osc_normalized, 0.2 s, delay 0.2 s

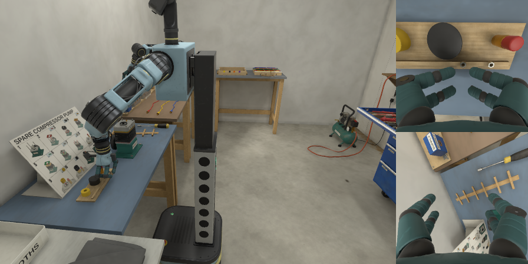R 403 -324 324, 36 -10 -93, -87 32 -37, 93, tips 18 -55 131, 19 55 131, -19 55 131, -19 -55 131. L 319 268 26, 0 0 -100, 7 -100 0, 20, tips 19 18 109, 19 -18 109, -19 -18 109, -19 18 109. Base. Camera -204 1111 667, 11 -90 -42, -99 -12 0

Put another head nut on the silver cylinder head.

[0.000, 0.000, 0.000, 0.000, 0.000, 0.000, -0.68, 0.000, 0.000, 0.000, 0.000, 0.000, 0.000, 0.000, 0.000, 0.000, 0.000, 0.000, 0.000, 0.006, -0.007, -0.078, 0.002, -0.012, 0.000, 0.65, 0.000, 0.000, 0.000, 0.000, 0.000, 0.000, 0.000, 0.000, 0.000, 0.000, 0.000, 0.000, 0.000, 0.000, 0.000]
